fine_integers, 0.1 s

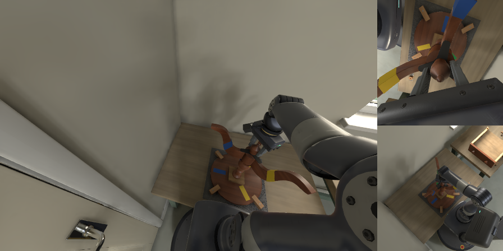R 369 -27 322, 0 0 -100, 84 54 0, 44. Base. Camera 17 174 785, 65 18 -74, 26 -97 0
36900,-2707,32242,-15005,-27596,35,4353,0,0,0

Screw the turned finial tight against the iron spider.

36825,-2689,32219,-8150,-30340,43,4353,-20,-25,0
